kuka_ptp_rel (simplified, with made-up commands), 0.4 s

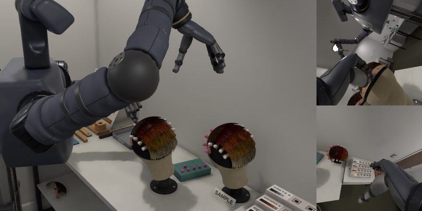R joints 130 40 -84 100 94 -97 60, 486 -147 619, 0 0 -100, 100 0 0, 96, tips 15 -12 123, 21 106 124, 4 106 125, -13 107 122, -28 104 102. L joints -3 65 -3 98 147 -85 -121, 380 284 280, 25 -75 -62, 44 65 -62, 0, tips 16 -37 123, 16 -57 125, 6 -45 63, -10 -43 56, -22 -42 51. Torso joints 755. Base. Camera 189 -1001 849, 20 91 -36, 98 -21 3

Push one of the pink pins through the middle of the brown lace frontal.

R: PTP_REL {A1 -0.11, A2 0.03, A3 -0.05, A4 -0.11, A5 -0.07, A6 0.09, A7 -0.13}
L: PTP_REL {A1 3.72, A2 -2.70, A3 -2.96, A4 -0.82, A5 -2.45, A6 0.34, A7 1.22}
L: GRIP(0.3)
L: SET_middle({middle_x 0.1, middle_y 0.2, middle_z -0.9})
